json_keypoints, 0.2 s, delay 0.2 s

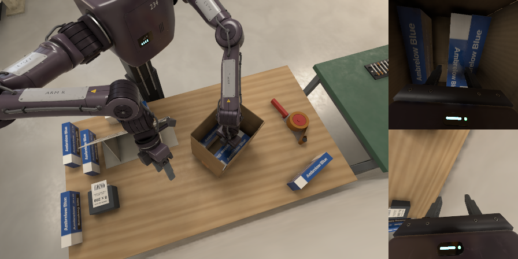R 513 -316 435, 52 -20 -83, 86 13 50, 56. L 565 -2 130, 6 0 -100, 100 1 6, 56. Base. Camera 673 -324 1069, -28 26 -92, 73 68 -3
{"right": {"points": [451.2, -291.2, 534.5, 481.1, -320.7, 415.9, 545.9, -310.7, 453.9]}, "left": {"points": [557.7, -1.5, 249.7, 602.4, -1.3, 132.1, 526.8, -1.9, 127.7]}, "base": [0.0, 0.0, 0.000]}

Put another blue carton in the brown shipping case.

{"right": {"points": [451.7, -396.8, 499.9, 463.7, -408.6, 372.6, 540.9, -433.3, 415.0]}, "left": {"points": [547.9, -2.4, 353.5, 588.5, -2.5, 234.4, 512.8, -3.0, 232.6]}, "base": [0.1, 0.0, 0.000]}
